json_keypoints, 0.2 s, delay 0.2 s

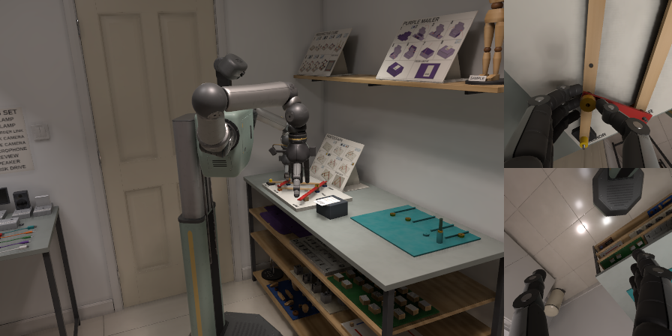R 379 -346 374, 0 -1 -100, 0 100 -1, 126, tips 0 -75 145, 23 74 147, 0 74 147, -23 74 147. L 211 720 72, 0 0 -100, -8 -100 0, 22, tips 0 21 145, 23 -17 147, 0 -19 147, -23 -19 146. Base. Camera 504 -1627 800, -21 94 -27, 98 20 -5
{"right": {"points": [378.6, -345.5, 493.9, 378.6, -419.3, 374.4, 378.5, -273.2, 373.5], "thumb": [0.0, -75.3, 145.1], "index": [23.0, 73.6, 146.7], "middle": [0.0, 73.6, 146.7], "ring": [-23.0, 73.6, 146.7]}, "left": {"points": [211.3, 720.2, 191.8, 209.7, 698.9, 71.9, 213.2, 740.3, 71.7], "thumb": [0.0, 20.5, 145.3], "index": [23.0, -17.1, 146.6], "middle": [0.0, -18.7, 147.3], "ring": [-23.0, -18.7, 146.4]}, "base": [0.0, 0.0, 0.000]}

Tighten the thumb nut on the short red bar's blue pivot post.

{"left": {"points": [211.1, 720.5, 191.4, 207.6, 707.8, 71.4, 214.2, 731.5, 71.3], "thumb": [0.0, 8.5, 140.2], "index": [23.0, -12.1, 144.4], "middle": [0.0, -10.7, 144.1], "ring": [-23.0, -13.5, 144.2]}, "base": [-0.1, 0.1, 0.000]}
